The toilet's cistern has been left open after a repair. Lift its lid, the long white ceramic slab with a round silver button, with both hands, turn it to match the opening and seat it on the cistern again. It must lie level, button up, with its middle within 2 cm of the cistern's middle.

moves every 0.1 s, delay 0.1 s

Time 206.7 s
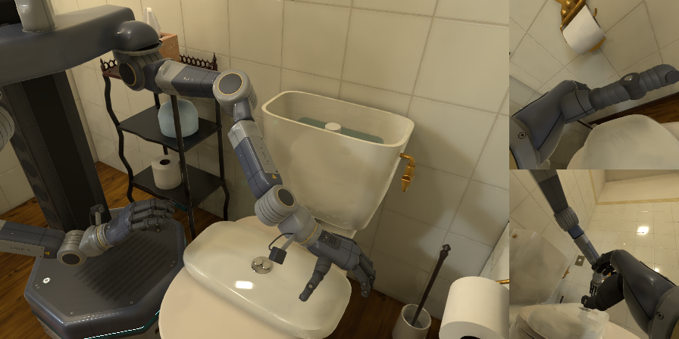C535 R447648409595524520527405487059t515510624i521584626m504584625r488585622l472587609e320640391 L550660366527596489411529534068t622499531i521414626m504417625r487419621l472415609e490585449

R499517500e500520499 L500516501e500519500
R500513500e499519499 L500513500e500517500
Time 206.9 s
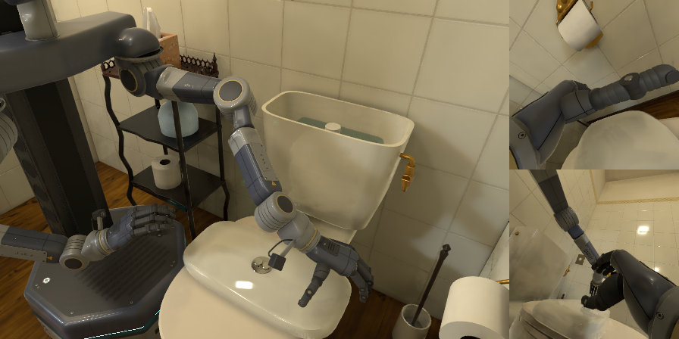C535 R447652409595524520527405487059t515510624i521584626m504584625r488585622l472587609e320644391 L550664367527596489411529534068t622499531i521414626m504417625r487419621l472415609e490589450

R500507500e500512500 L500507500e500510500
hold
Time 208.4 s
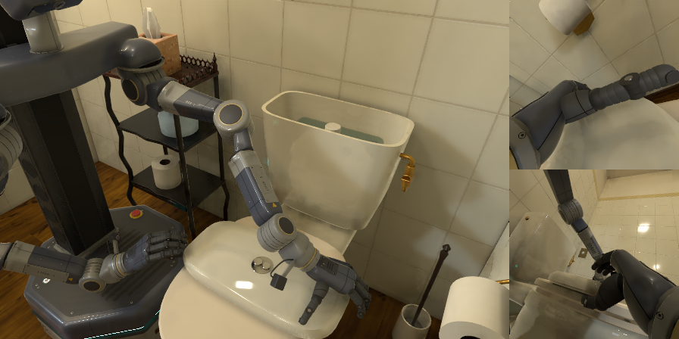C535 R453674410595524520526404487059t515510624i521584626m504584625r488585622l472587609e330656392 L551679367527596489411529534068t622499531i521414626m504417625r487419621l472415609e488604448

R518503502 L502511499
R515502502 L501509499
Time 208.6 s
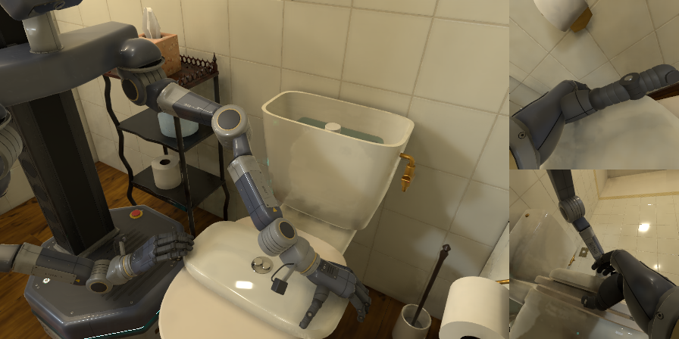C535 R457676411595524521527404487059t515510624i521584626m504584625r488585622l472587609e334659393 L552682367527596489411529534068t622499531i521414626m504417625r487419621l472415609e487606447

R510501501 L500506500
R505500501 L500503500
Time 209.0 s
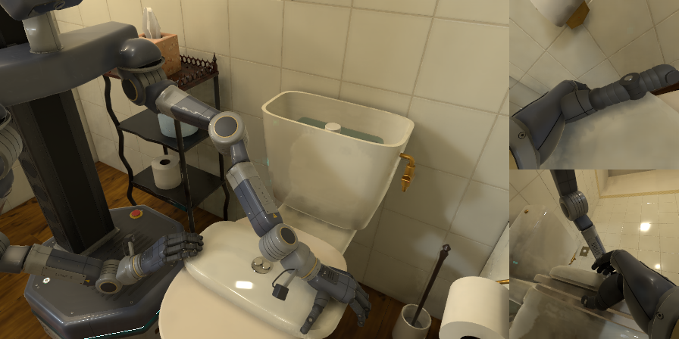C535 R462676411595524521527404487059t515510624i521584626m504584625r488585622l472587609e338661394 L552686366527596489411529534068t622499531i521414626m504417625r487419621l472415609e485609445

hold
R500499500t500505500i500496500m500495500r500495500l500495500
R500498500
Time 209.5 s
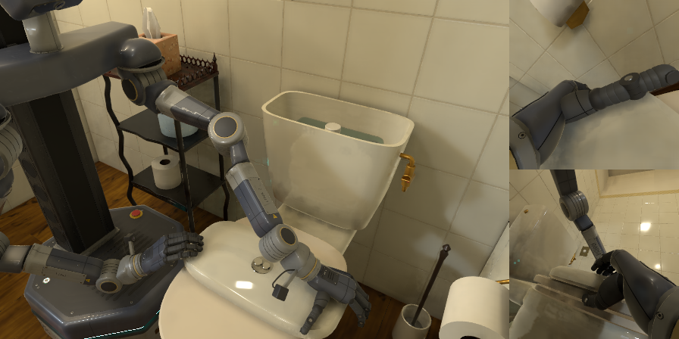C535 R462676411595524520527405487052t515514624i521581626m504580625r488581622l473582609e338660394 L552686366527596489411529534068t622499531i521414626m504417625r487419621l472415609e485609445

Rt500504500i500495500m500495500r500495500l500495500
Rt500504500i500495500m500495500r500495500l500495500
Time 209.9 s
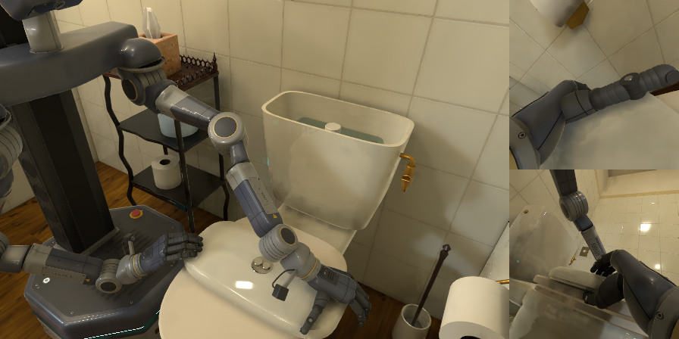C535 R462676411595524520527404487043t516517625i521575626m504576626r488578622l472577609e338660394 L552686366527596489411529534068t622499531i521414626m504417625r487419621l472415609e485609445

Rt499504500i500494500l500499500 Li500513499m500510500r500510500
Rt499505500i500494500m500501500 Li502507502m499507502r498509501
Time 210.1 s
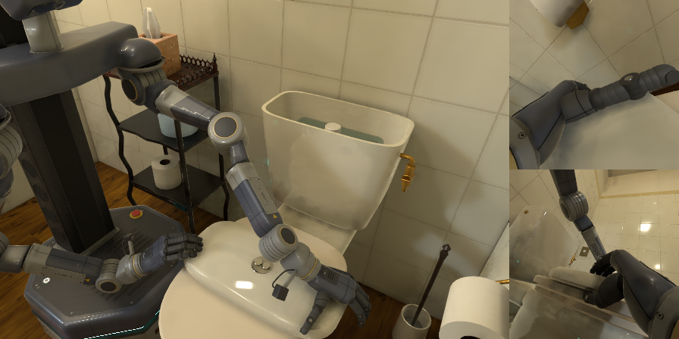C535 R462676411595524521527404487040t516519625i521571626m504576625r488579622l472576609e338660393 L552686366527596489411529534066t622499531i521417626m504419625r487421621l472415609e485609445

Rt499505500i500499500 Li502515498m500514496r499514497
Rt499506499 Li501514498m500514496r500514496
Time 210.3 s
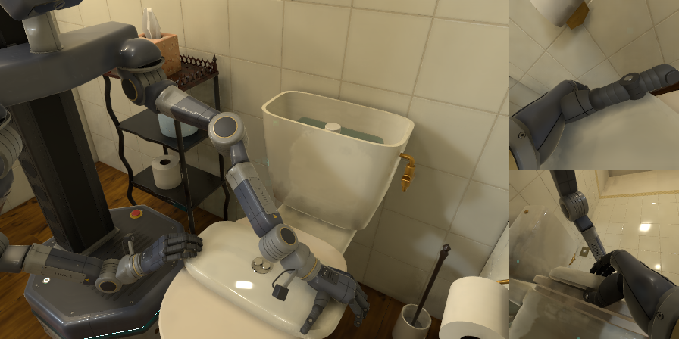C535 R462676411595524521527404487039t516520625i521571626m504577625r488579622l472576609e338660393 L552686366527596489411529534061t622499531i522423627m504424626r486427622l472415609e485610445

Rt499506499 Li500515497m501514495r501513496
Rt499505499i500495499m500498499r500499500 Li499514496m501513494r501513495
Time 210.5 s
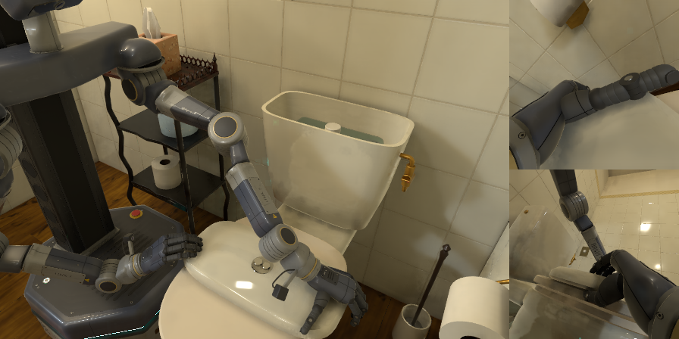C535 R462676411595524521527405487038t516522625i521572626m504577626r488579622l472577609e337660393 L552686366527596489411529534048t622499531i523435624m504436622r487438618l472415609e485610445

Rt500513497i500489498m500495499r500498499 Li499513495m501512493r501512494
Rt501523494i499485496m500493498r500496499l500498500 Li498513495m500512493r502512494
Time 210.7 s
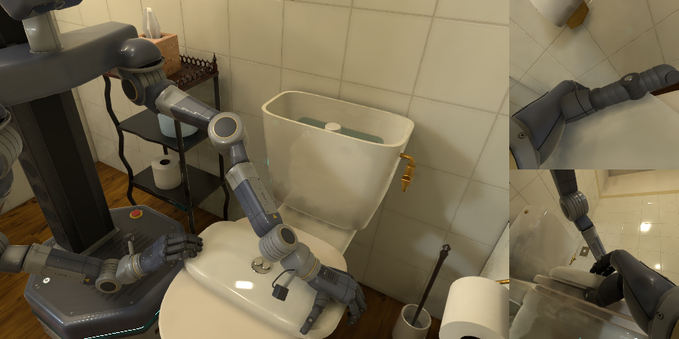C535 R462676411595524521527405487037t516522625i521571626m504576625r488579622l472577609e337660393 L552686366527596489411529534043t622499531i522441622m505442619r487444616l472415609e485610445

Rt501526492i499484495m500492498 Li499513494m500511492r502511493
Rl500497500 Li499512493m500511492r502510493
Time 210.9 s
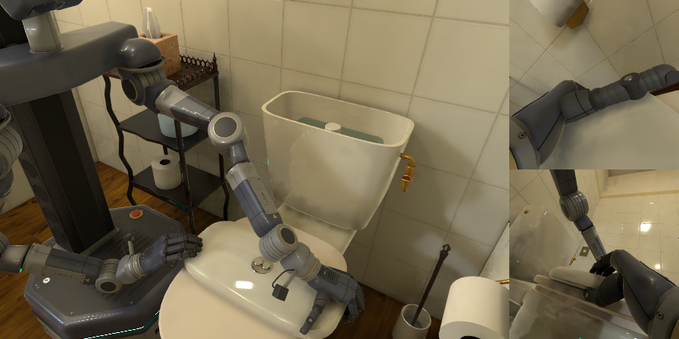C535 R462676411595524521527404487035t516523624i521570626m504575625r487578621l472576609e337660393 L552686366527596489411529534035t622499531i521449619m505449615r488451612l472415609e485610445

Rr500497500 L500499501i499512492m501510491r501510493
Li499508493m501509493
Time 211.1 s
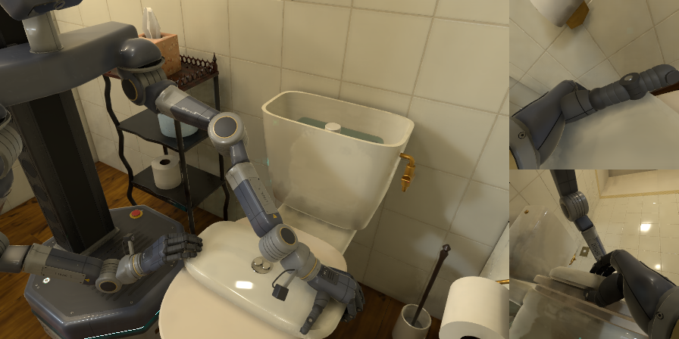C535 R462676411595524521527404488034t516523624i521570625m504575625r487578621l472576609e338660393 L552686366527596489411529534026t622499531i520459613m505458608r490460606l470414609e485610445

Li499506494r501504497
R500499500 L498498500i500503495r500505496
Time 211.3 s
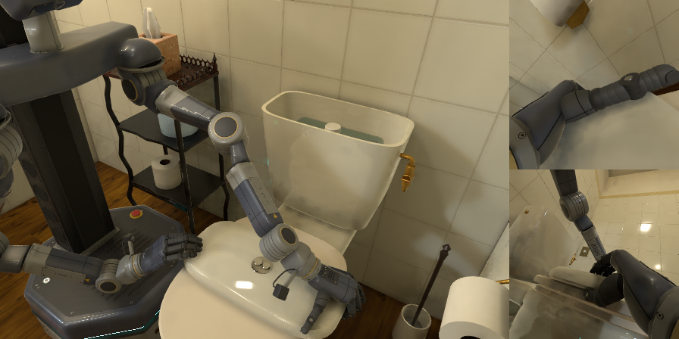C535 R462676411595524520527404488034t517523624i521570625m504575625r487578622l472576609e338660393 L552686366527596489411529534022t622499531i520463610m505462604r490461605l472414609e485610445

R500494500e502494499 L498493500i500503496m500501499r500506495e498493497
R500486500e502486499 L499485500i500502496r500507495e498485497
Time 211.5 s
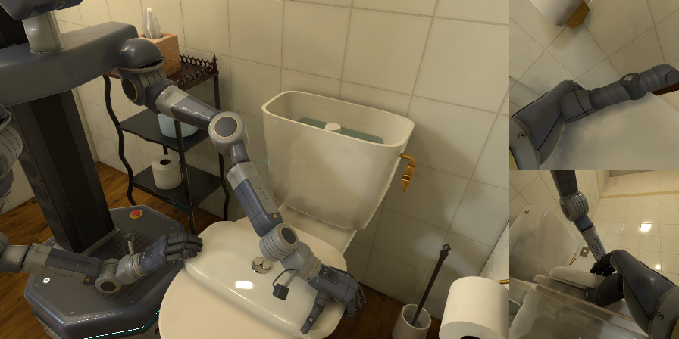C535 R462675411595525520528405488034t516522624i521569625m504574625r487577621l472575609e337659393 L552685366526596489411529534020t622499531i520465606m506463603r490463604l472414609e485608445

R500476500e501481500 L499475500i500502496r500506494e499479499
R501467500t501529492i500489498m500498500r500497500l500498500e500479500 L499467500i499502496e502474501
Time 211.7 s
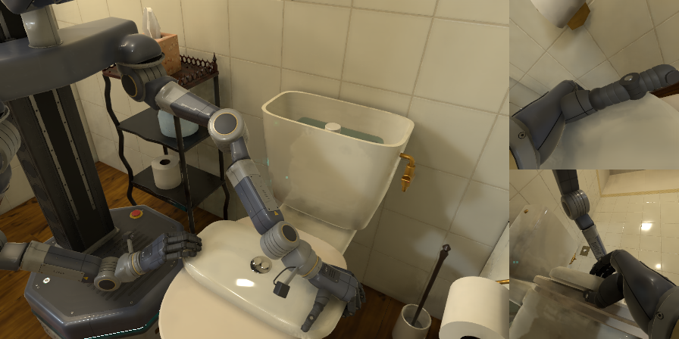C535 R462674411595525520528405488034t516520624i521567624m504572624r487575621l472574609e337657393 L552683366526596489411528535020t622499531i520466605m506463603r490464604l472415609e485607445

R501468500500500498500e501479500 L499468500i499503495r501503496e501475500
R501472500e501480500 L499471501i498503494m499501498r501501497e500477499
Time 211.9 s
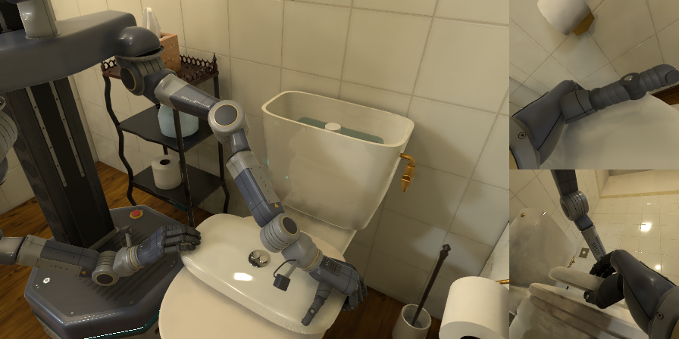C535 R462667411595525520527405488034t513520624i521566625m504572624r487575621l472573609e337653393 L552677366526596488411529535020t622499531i519466603m506463604r490465603l472415609e485601446

R500473501t506529492i499491498r500497500e500480500 L499474501i499503494r501499498e500479499
R500473501e500480500 L500473501m499501497r500497499e500479499
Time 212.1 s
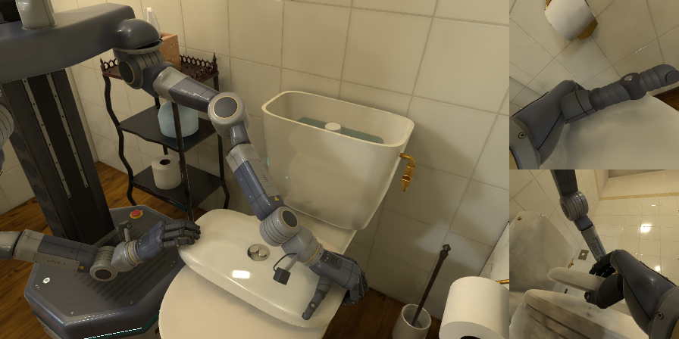C535 R462662411595524520527404488035t512520624i522566625m504572625r487575622l473573609e337648393 L552672366526596489411529535019t622499531i519466602m505463603r490464603l472415609e485596446

R500474501e501480500 L499473500i501504496m500501497r500497500e499479499
R500475501t508530492e501480500 L499473501i501504497m501501497r499497502e499479499
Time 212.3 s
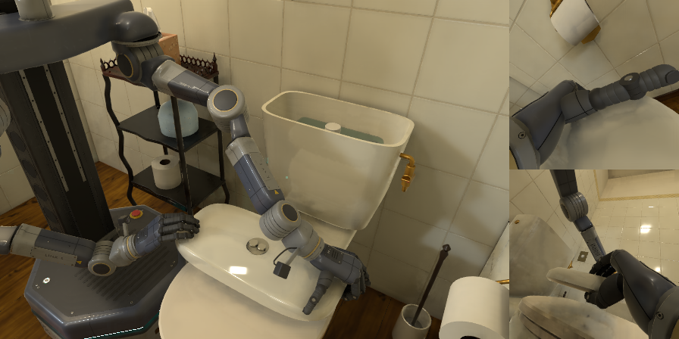C535 R462657411595524520527404488035t512520624i521567625m504572625r487575622l473573609e337643393 L552668366527596489411529534019t622499531i519467601m505463602r490463603l472414609e485592446

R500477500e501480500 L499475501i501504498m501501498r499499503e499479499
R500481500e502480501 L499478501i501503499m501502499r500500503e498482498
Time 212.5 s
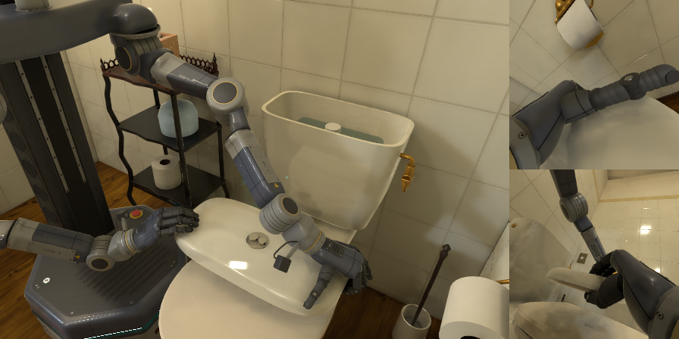C535 R462651411595523520526404488035t513520624i521567625m504572625r487574622l473573609e337637393 L552662366527596489411529534019t622499531i520467602m505463603r490461604l472414609e485585446

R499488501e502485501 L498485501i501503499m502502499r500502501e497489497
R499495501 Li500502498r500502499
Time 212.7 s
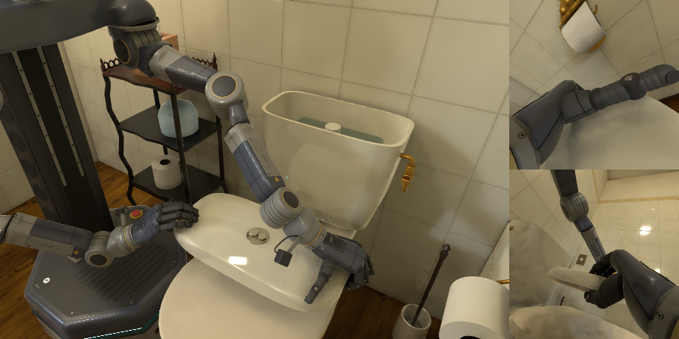C535 R462649411595523520526404488035t513520624i521567625m504572625r487574622l473573609e338633393 L552659366527596489411529534019t622499531i520468604m506463604r490461606l472414609e485582445

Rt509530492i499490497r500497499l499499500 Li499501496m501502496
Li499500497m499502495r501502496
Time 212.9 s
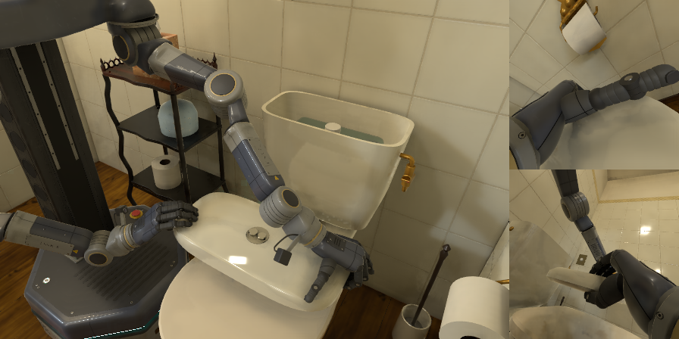C535 R462649411595523520526404488035t513520624i521567625m504572625r487574622l473573609e338633393 L552659366527596489411529534019t622499531i520467604m507463604r490462606l472415609e484582445

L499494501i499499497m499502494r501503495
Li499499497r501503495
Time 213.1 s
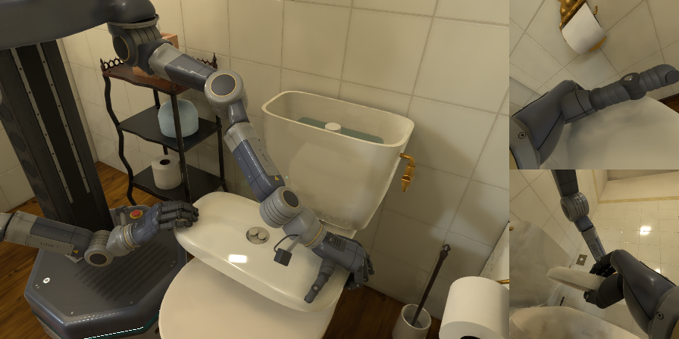C535 R462649411595523520526404488035t514520625i521567625m504572625r487574621l472573609e338633393 L552659366527596489411529534019t622499531i519466603m506463603r490463603l472415609e485582445

R501494502 L500492502i499500497m499502495r501503496
R504488504 L502486506i499502497m499502496r501502498
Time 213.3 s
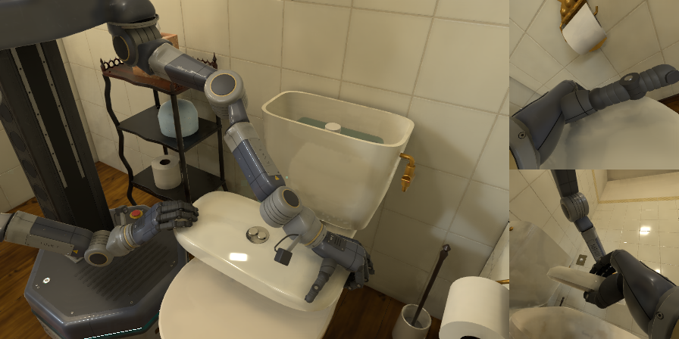C535 R462649411595523520526404488035t514520625i521567625m504572625r487574621l472573609e338633393 L552659366527596489411529534020t622499531i519465602m505464602r490463602l472415609e485582445

R508479507 L505477510i500504498m499502497r500502499
R511471511t508530492m500499500l501498500 L508469514i501505498m500502498r500501501
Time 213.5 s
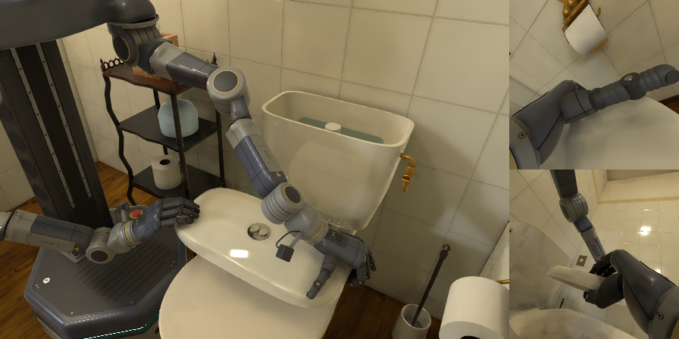C535 R464644413595523520526404488035t515520625i521567625m504572625r487574621l472573609e338633393 L554655368527596488411530534020t622499531i519465603m505463602r490463603l472415609e487579448

R513465514 L509463516i501507497r499501502
R515461516 L511459518i501507496m501502497e514470521
